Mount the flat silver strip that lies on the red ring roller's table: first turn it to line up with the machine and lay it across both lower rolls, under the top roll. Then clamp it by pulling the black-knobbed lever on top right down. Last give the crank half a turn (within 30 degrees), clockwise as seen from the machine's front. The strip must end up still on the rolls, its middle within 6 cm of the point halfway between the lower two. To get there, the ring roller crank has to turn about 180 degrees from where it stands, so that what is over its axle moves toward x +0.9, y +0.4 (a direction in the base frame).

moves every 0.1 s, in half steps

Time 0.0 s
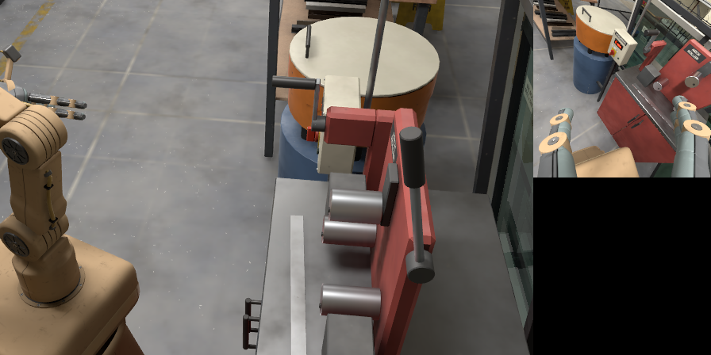C543 R412665473574550546566459438106t500437622i510562623m490562623e418642424

R504500501
hold
hold
hold
R502500502
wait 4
R504500501498500500500
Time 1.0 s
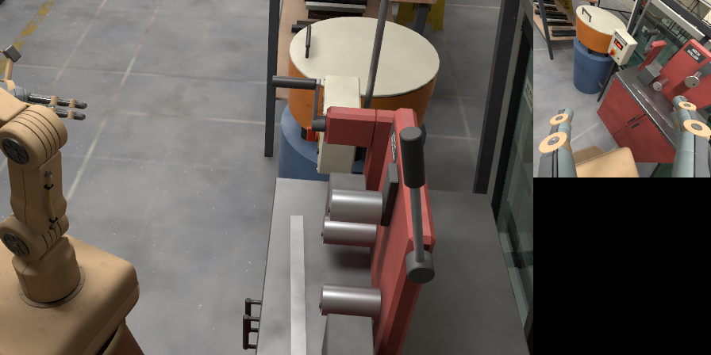C543 R412665473574550546566458438106t500437622i510562623m490562623e418642424

R515500503493502504500t500506500i500494500m500494500
R528500504485504505500t500512500i500489500m500489500
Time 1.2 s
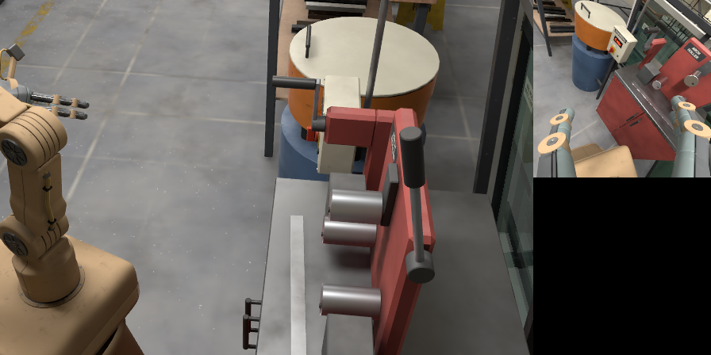C543 R413665473574552544566458438106t500438623i510561624m490561624e418642424

R540502506475504509500t500511500i500489500m500489500
R551506507470504511500t500510499i500490499m500490499
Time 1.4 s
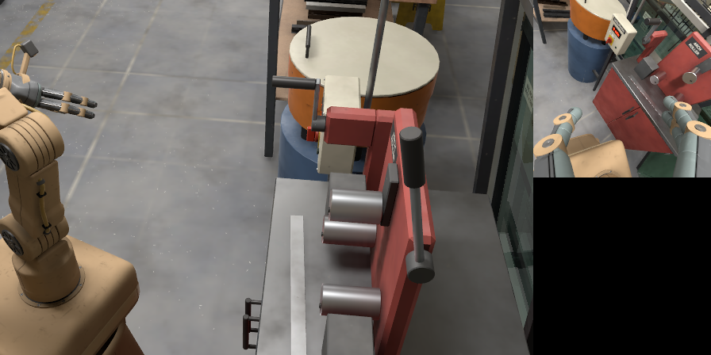C543 R418665474572560536567453442089t500448623i510551624m490551624e418643421

R557510510468504513500t500507500i500490499m500490499
R559514510469504515500t500506500i500489495m500489495
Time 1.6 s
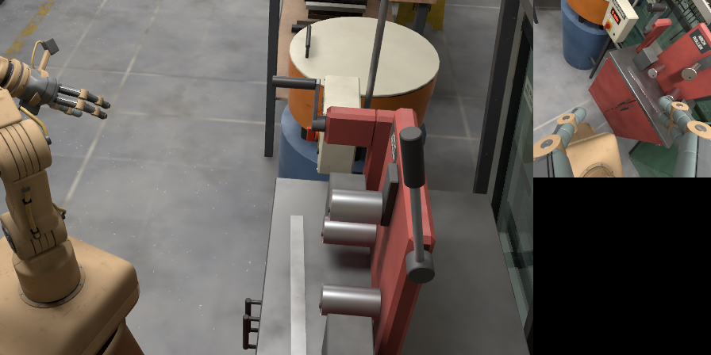C543 R424667474569567527569450447078t500452623i510545623m490545623e415643417

R562518511471504517500t500505499i500488490m500488490
R566522510473502516500t500506497i500487487m500487487
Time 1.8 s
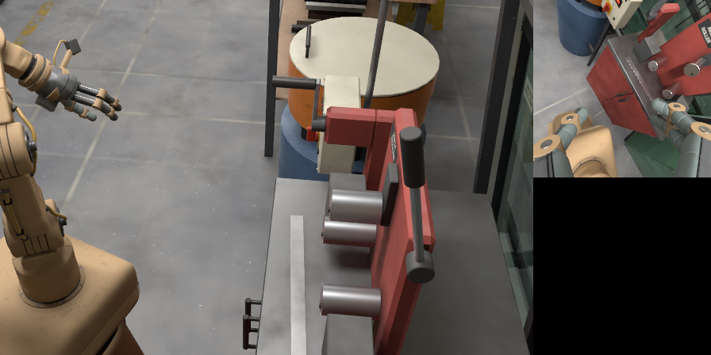C543 R430669475565574518571449451066t500456622i510536617m490536617e410642416

R570528511475500516500t500507493i500496494m500496494
R576534510477500517500t500508491i500497495m500497495
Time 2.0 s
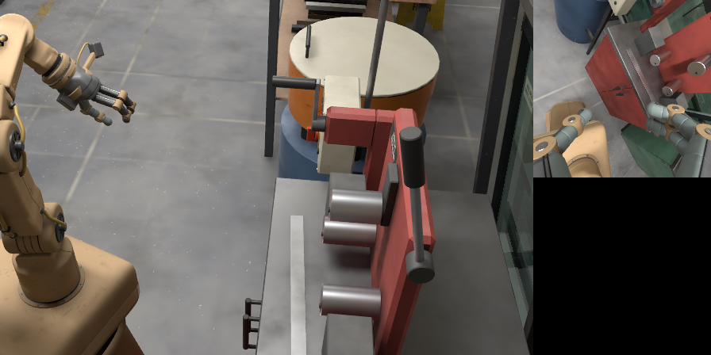C543 R438673476560579511574450456057t500460618i510532612m490532612e405642418

R586542510478498521500t500510488i500498497m500498497
R593548506478496523500t500510497i500497499m500497499
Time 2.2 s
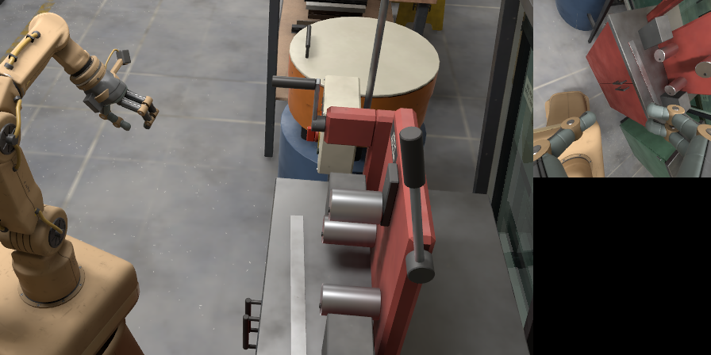C543 R447677477553585504579453461049t500467611i510530610m490530610e403641423

R597554503482494522500t500497502i500499499m500499499
R596558499486492521500t500498500
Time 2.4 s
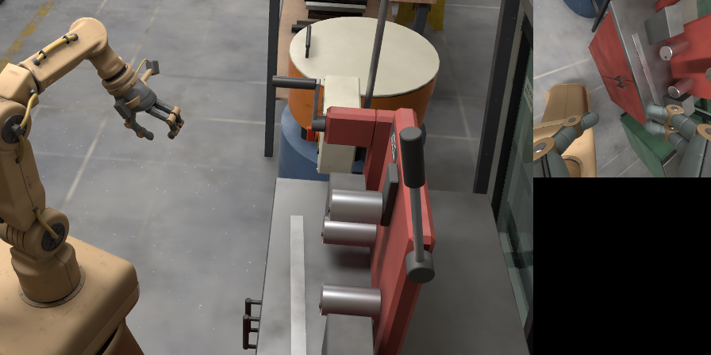C543 R455682477547588501583457464047t500468613i510530610m490530610e404640430

R595560496488492521500t500500495
R592562492492492520500t500505497i500497499m500497499
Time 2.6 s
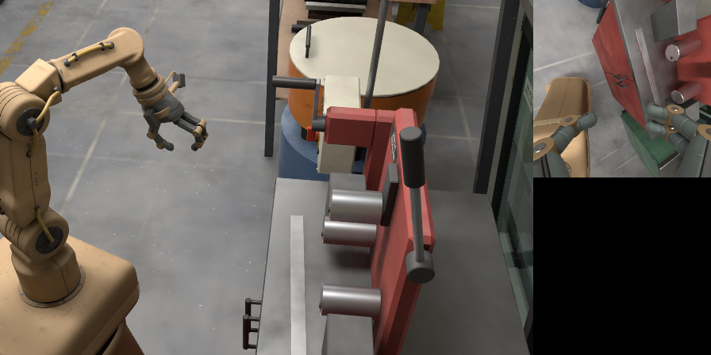C543 R465688476539592498587462468048t500467611i510529609m490529609e409640437

R590566489494490520500t500508499i500493498m500493498
R589568485496488517500t500501500i500501500m500501500
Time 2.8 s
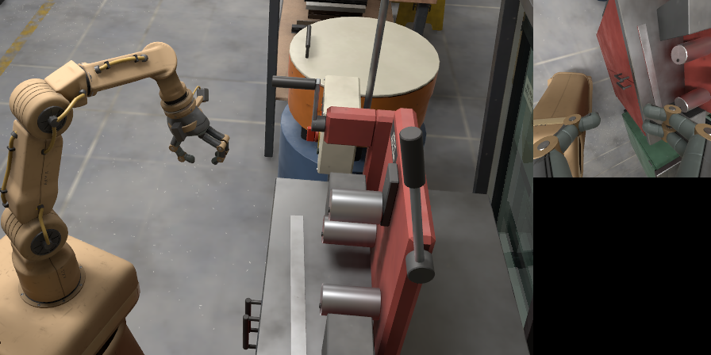C543 R477697475530595497592470473040t500472610i510526608m490526608e416642442

R586570481497488515500t500499499
R583572478499488515500i500504501m500504501
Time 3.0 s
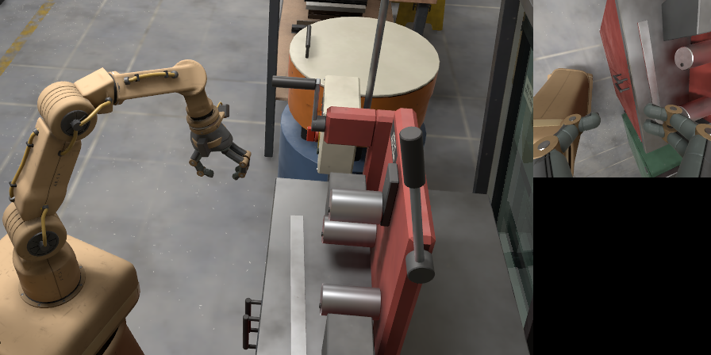C543 R486705473524597498594476477044t500470609i510529609m490529609e425646445

R579576477501488514500
R576578475503488512500t500499499
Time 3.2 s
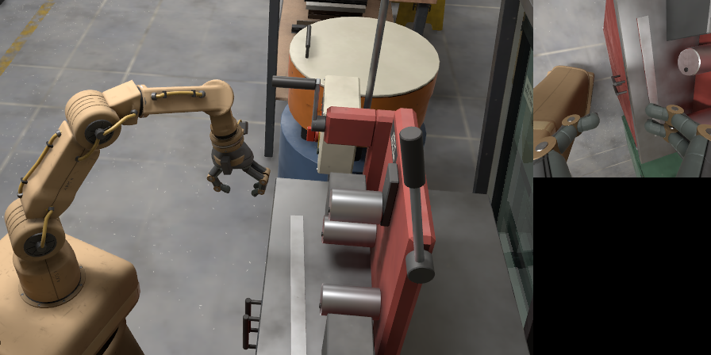C543 R494713470519598500596481481045t500470609i510529609m490529609e434650446

R574580472504488509500
R569582470506488507500
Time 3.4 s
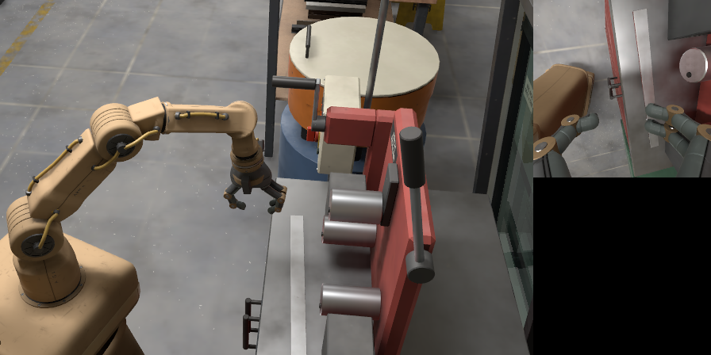C543 R500720467516599502597484483046t500469608i510529609m490529609e442657446

R565584467506488507500
R558586465505486505500
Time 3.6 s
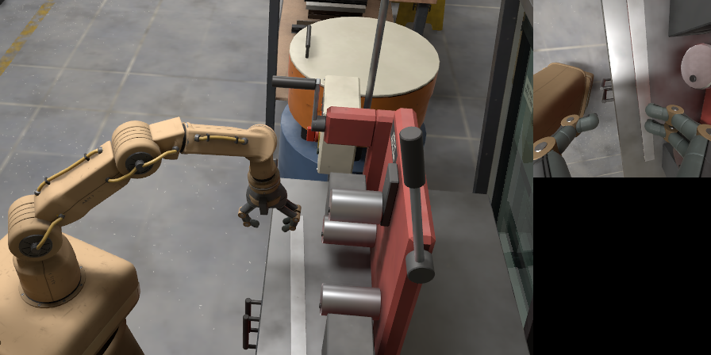C543 R508731463512599505599488488046t500469608i510529609m490529609e449664445

R553588464507488503500
R549586463506490501500
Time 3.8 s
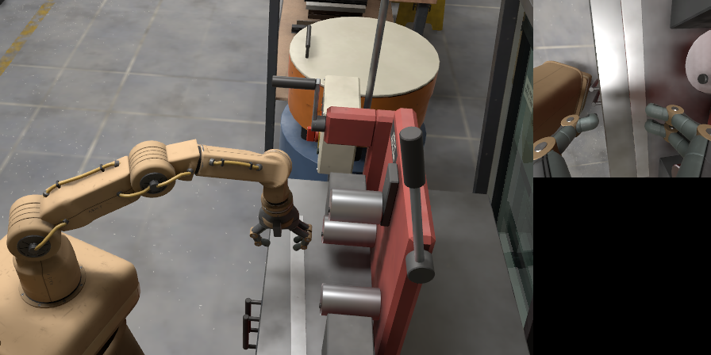C543 R513738460512599508599489491046t500469608i510529609m490529609e455673443

R539580465506490499500
R532572470505492497500
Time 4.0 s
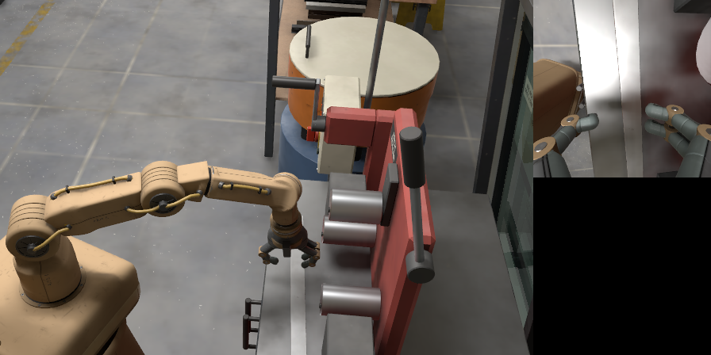C543 R517747456511599511599489495046t500469608i510529609m490529609e459682441

R523562474503494497500
R516550480503496497500
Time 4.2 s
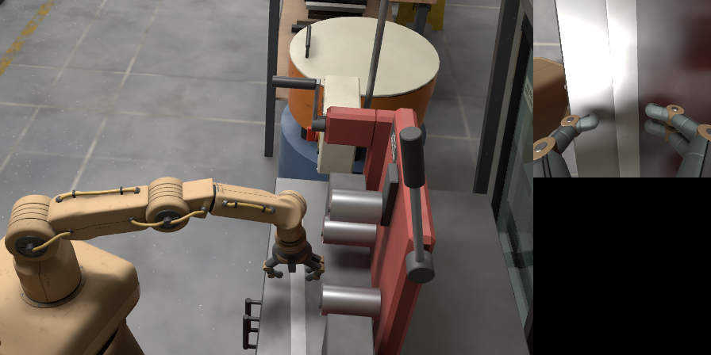C543 R520755452512598513599488497046t500469608i510529609m490529609e461689439

R510538490502496498500
R504528499500498498500
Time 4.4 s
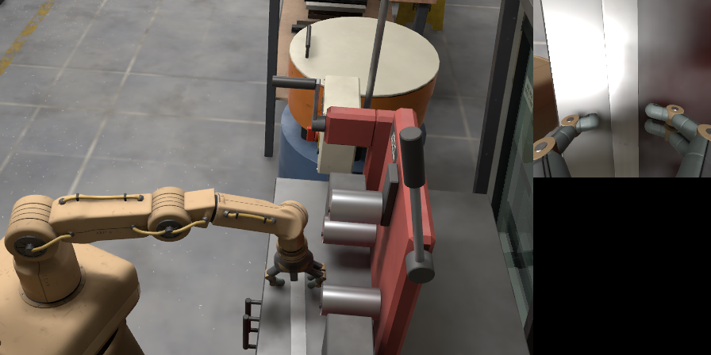C543 R521758451513598514599487498046t500469607i510529609m490529609e462694437

R500516502
hold
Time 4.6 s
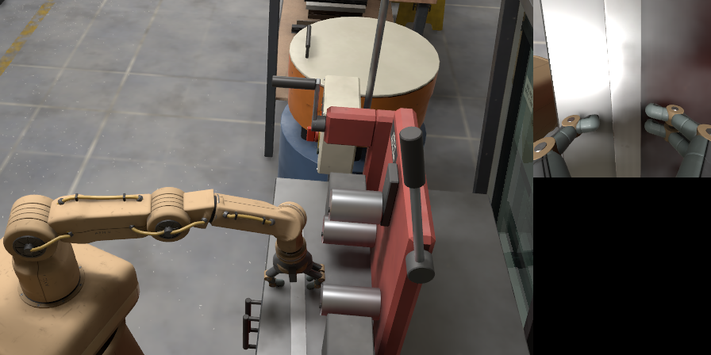C543 R521759451513598514599487498044t500471606i510529609m490529609e462694438

Rt500498503
hold
Rt500502503i500497500m500497500
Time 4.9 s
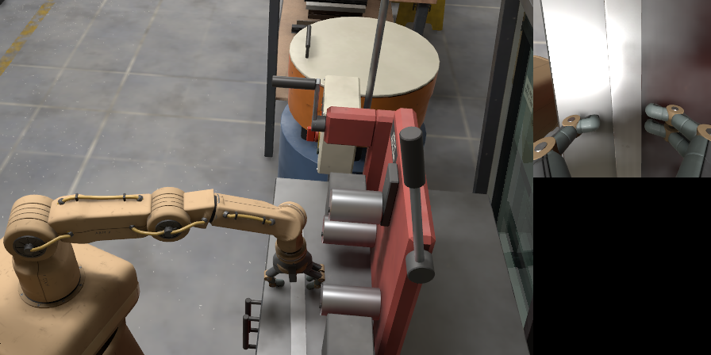C543 R521759451513598514599488498044t500471606i510529609m490529609e462694438

R500508502498500500500t500501502i500498499m500498499
R495508503494500501500t500504501i500496499m500496499
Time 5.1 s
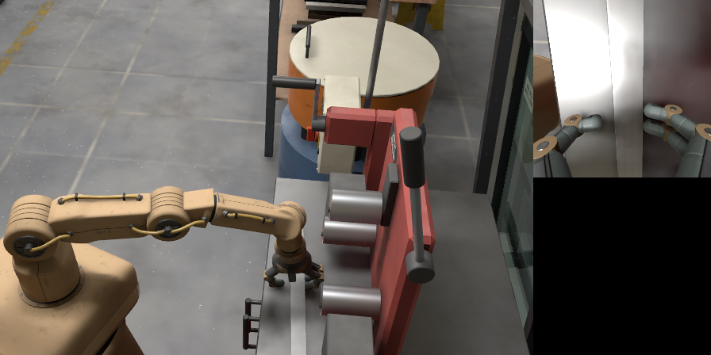C543 R520759451512599512599488498040t500473606i510528609m490528609e462694438

R491508504491502504500t500507500i500493498m500493498
R487506505491502506500t500507500i500493498m500493498
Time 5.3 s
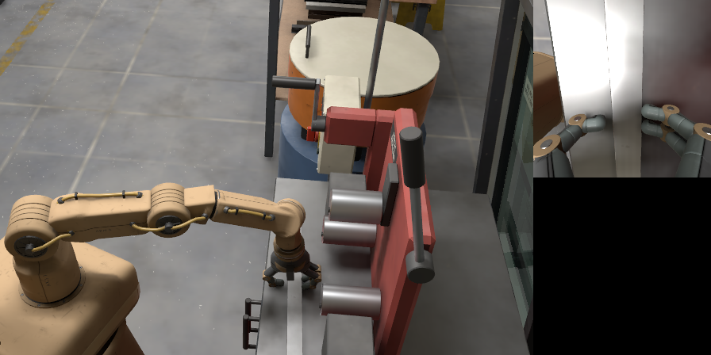C543 R519759451510599509600490498032t500478606i510524608m490524608e461693439

R485504505491502506500m500494499
R485504505491502504500t500494503i500503502m500503502
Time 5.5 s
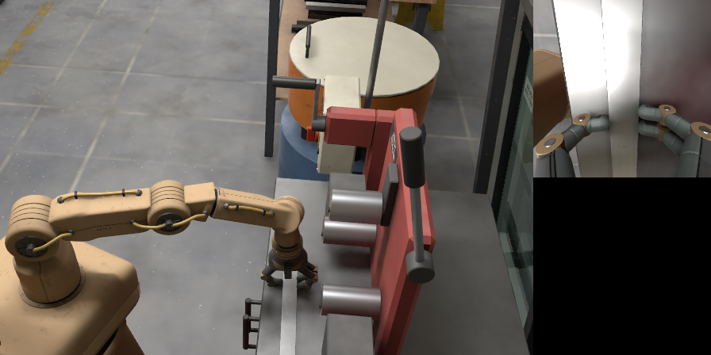C543 R517759451508599507600492498027t500480605i510522607m490522607e461692440

Rt500491503
Rt500490503i500505502m500505502
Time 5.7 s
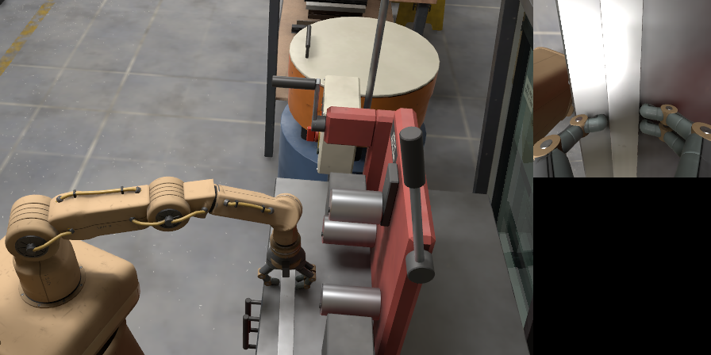C543 R516759451507600504600493497032t500478606i510524609m490524609e461691440

Rt500490504i500502501m500502501
hold
